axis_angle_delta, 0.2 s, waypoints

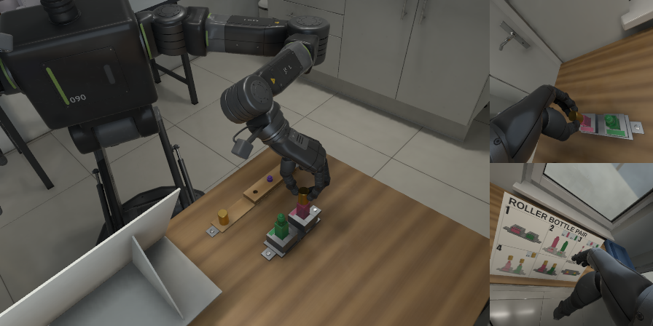R 453 -138 283, 0 0 -100, 100 0 0, 96, tips 15 -12 123, 21 106 124, 4 106 125, -13 107 122, -28 104 102. L 521 349 102, 3 0 -100, -60 -80 -2, 13, tips 15 -32 124, 24 -61 125, 6 -59 125, -10 -43 56, -22 -42 51. Base. Camera 944 115 641, -70 20 -69, 35 93 -9

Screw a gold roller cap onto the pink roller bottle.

right position: 0.0 0.0 0.0
left position: 0.0 0.0 0.0; rotation: 0.00 0.00 -1.00 14.0; gripper: 0.0; thumb: 0.2 -1.9 -0.6; index: -0.2 1.2 -0.4; middle: 0.0 0.8 -0.4; ring: 0.0 0.0 0.0; little: 0.0 0.0 0.0
base: 0.0 0.0 0.0
